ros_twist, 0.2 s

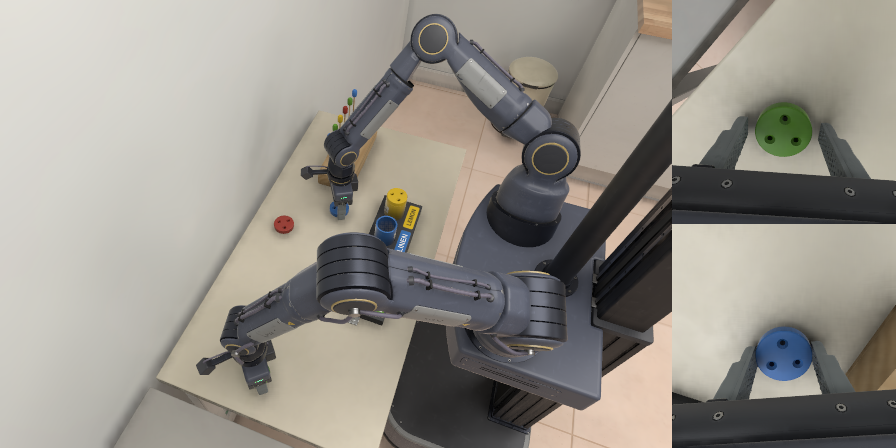R 507 -127 19, 0 0 -100, 50 -87 0, 52. L 513 368 19, 0 0 -100, 67 -74 0, 70. Base. Camera 252 635 1023, 19 -56 -80, -94 -35 2

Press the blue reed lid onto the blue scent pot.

right_twist: {linear: {x: -0.006, y: 0.001, z: 0.031}, angular: {x: -0.01, y: 0.00, z: -0.05}}
right_gripper: {position: 0.043}
left_twist: {linear: {x: 0.000, y: 0.000, z: 0.000}, angular: {x: 0.00, y: 0.00, z: 0.00}}
left_gripper: {position: 0.070}
cmd_vel: {linear: {x: 0.000, y: 0.000}, angular: {z: 0.00}}
